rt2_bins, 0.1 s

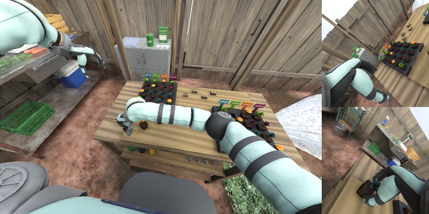R 354 247 72, 0 0 -100, 27 96 0, 46, tips 12 9 105, 18 69 106, 4 68 106. L 449 349 322, 0 0 -100, -97 26 0, 63, tips 13 -1 104, 18 -77 105, 3 -77 105. Base. Head 10 46. Camera 111 17 559, 63 12 -77, 18 -98 -1

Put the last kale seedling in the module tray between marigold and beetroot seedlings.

0 129 128 125 128 128 128 162 128 130 128 128 124 128 128 129 128 128 128 128 128 128 128 53 128 128 128 128 128 128 128 128 128 128 128 128 128 128
